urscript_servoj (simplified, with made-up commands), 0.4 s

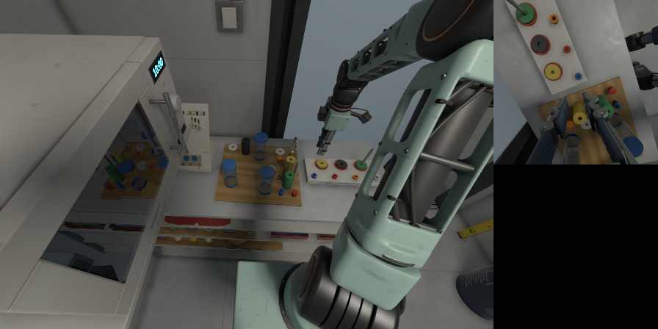R joints 25 32 16 101 -11 48 -87, 516 -112 205, 1 0 -100, -99 13 -1, 29. Torso joints 392. Base. Camera -6 139 760, 61 3 -79, 5 -100 0
servoj([0.4372, 0.5612, 0.2707, 1.7667, -0.1859, 0.8343, -1.5229])
rq_move(201)
set_torso([0.392])
set_base([0.000, 0.000, 0.0000])

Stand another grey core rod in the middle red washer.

servoj([0.3201, 0.5717, 0.2857, 1.8821, -0.2224, 0.7198, -1.4227])
set_base([0.000, 0.000, -0.0002])
